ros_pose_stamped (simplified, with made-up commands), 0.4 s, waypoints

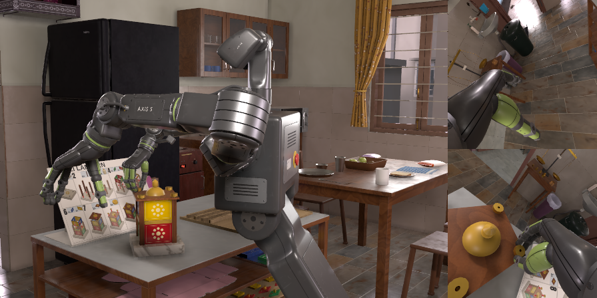R 531 -285 209, -1 -1 -100, 35 94 -1, 16, tips 15 31 124, 24 63 125, 6 62 125, -10 40 61, -21 40 55. L 314 398 327, 1 0 -100, -100 0 -1, 96, tips 15 12 123, 21 -106 124, 4 -106 125, -13 -107 122, -28 -104 102. Base. Camera -313 1326 574, 31 -94 -12, -95 -31 1
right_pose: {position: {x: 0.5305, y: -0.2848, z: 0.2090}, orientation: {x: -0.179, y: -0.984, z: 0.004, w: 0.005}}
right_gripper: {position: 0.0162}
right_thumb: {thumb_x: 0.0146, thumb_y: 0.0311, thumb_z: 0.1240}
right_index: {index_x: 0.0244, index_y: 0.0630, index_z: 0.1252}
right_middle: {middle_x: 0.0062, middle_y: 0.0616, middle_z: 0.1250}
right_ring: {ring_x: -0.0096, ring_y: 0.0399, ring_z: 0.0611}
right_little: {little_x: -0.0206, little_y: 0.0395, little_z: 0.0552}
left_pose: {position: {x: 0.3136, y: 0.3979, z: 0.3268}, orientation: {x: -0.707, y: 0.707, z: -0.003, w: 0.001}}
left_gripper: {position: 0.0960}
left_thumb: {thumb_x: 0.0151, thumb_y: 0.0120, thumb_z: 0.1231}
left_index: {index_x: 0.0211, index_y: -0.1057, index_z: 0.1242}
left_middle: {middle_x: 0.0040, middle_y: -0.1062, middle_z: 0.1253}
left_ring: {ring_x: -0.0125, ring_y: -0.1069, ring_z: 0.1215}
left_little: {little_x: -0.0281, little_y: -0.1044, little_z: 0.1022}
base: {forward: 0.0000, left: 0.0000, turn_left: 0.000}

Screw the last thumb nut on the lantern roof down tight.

right_pose: {position: {x: 0.5306, y: -0.2846, z: 0.2099}, orientation: {x: -0.464, y: -0.886, z: 0.000, w: 0.001}}
right_gripper: {position: 0.0013}
right_thumb: {thumb_x: 0.0173, thumb_y: 0.0447, thumb_z: 0.1200}
right_index: {index_x: 0.0229, index_y: 0.0554, index_z: 0.1231}
right_middle: {middle_x: 0.0060, middle_y: 0.0549, middle_z: 0.1226}
right_ring: {ring_x: -0.0096, ring_y: 0.0399, ring_z: 0.0581}
right_little: {little_x: -0.0206, little_y: 0.0395, little_z: 0.0532}
left_pose: {position: {x: 0.3138, y: 0.3981, z: 0.3266}, orientation: {x: -0.707, y: 0.707, z: 0.001, w: 0.000}}
base: {forward: -0.0001, left: -0.0003, turn_left: 0.000}
